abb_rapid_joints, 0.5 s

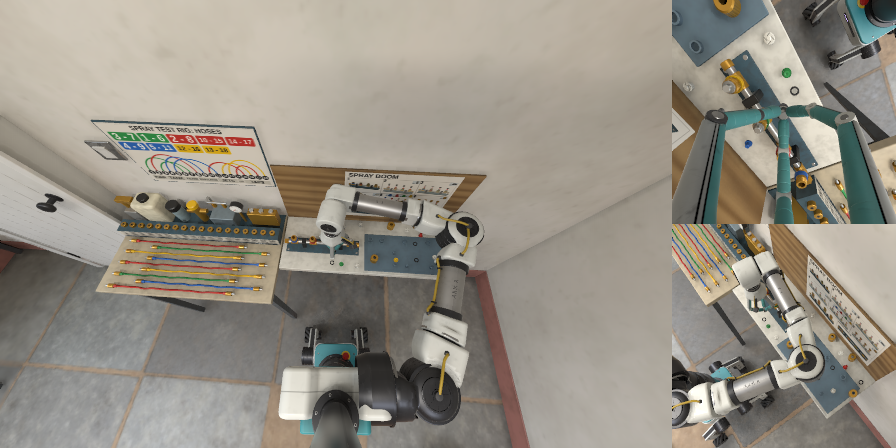R joints 102 25 -90 103 -88 91 141, 473 11 119, 7 -1 -100, -45 89 -4, 8, tips 0 -11 200, 8 5 200, -9 5 200. Torso joints 281. Base. Camera 125 -5 979, 47 1 -88, 1 -100 0
MoveAbsJ [102.1,25.3,-90.0,103.0,-87.6,91.2,140.9], vmax, fine, tool0;
g_MoveTo 8.2;
Set_thumb [0.0,-11.1,199.7];
Set_index [8.4,4.9,199.9];
Set_middle [-9.4,4.8,199.6];
Set_torso [281.1];
Set_base [0.0,0.0,0.0];

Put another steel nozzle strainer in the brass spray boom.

MoveAbsJ [101.4,10.9,-90.0,82.0,-88.6,90.7,134.3], vmax, fine, tool0;
g_MoveTo 0.0;
Set_thumb [0.0,-7.3,198.2];
Set_index [3.3,1.2,197.9];
Set_middle [-3.4,1.8,197.6];
Set_base [0.0,-0.1,0.0];
